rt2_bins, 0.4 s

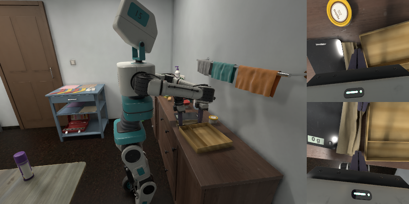R 363 -30 39, 10 -2 -99, -14 -99 1, 2. L 520 -42 44, 0 1 -100, -13 -99 -1, 2. Base. Camera -86 -929 588, 24 91 -35, 97 -26 -2

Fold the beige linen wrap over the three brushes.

0 129 133 134 128 128 128 252 129 131 134 128 128 128 246 128 128 128
